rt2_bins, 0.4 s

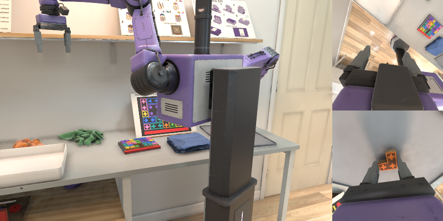R 217 -621 40, 0 0 -100, -100 -7 0, 51. L 443 408 539, 0 0 -100, 0 -100 0, 94. Base. Camera -539 753 526, 70 -67 -23, -69 -72 0

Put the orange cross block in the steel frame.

0 143 166 166 128 128 175 134 128 128 128 128 128 128 0 128 128 128
